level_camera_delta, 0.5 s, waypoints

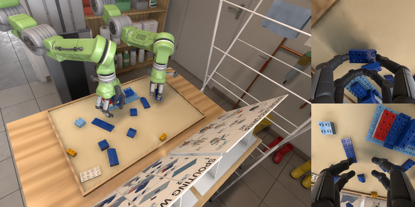R -102 523 451, 9 99 -5, 53 0 85, 41, tips 18 -29 147, 18 28 147, -18 29 147, -18 -29 147. L 76 544 601, 0 100 -1, 0 -1 -100, 56, tips 18 35 146, 18 -38 146, -18 -5 139, -18 5 139. Base. Camera 1448, 11 71 69, 99 -15 0

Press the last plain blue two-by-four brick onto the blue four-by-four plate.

R490510450500378506501t500500500i500500500m500500500r500500500 L360470470501453501486t500463487i500551478m500515492r500485492 B500500500
